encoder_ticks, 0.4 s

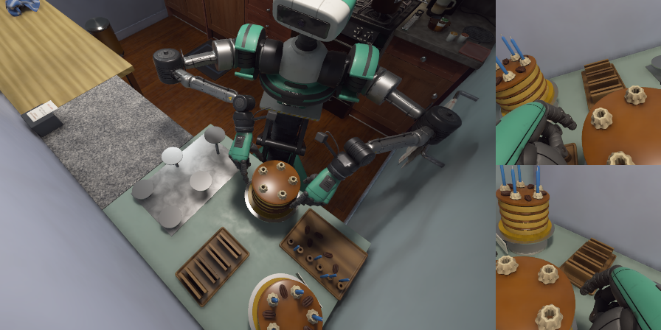R joints 101 56 -89 131 57 -71 104, 460 -64 207, 11 42 -90, 97 -23 0, 60, tips 15 -5 124, 15 98 125, 6 44 74, -10 40 66, -22 39 60. L joints 93 59 -79 114 81 -58 49, 502 101 208, -8 -34 -94, -96 27 -1, 60, tips 15 4 124, 15 -98 125, 6 -44 74, -10 -40 66, -22 -39 59. Torso joints 276. Base. Camera 824 11 887, -48 -13 -87, -28 96 1
3202,2680,1040,3540,2702,1239,3230,60,15,-5,124,15,98,125,6,44,74,-10,40,66,-22,39,60,3106,2724,1145,3347,2968,1393,2604,60,15,4,124,15,-98,125,6,-44,74,-10,-40,66,-22,-39,59,276,0,0,2048

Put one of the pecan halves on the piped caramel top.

3215,2796,1091,3582,2778,1287,3158,60,15,-4,124,15,98,125,6,44,73,-10,40,65,-22,39,60,3114,2729,1150,3316,2971,1367,2572,55,15,-1,124,15,-91,125,6,-44,74,-10,-40,66,-21,-39,59,276,0,0,2048
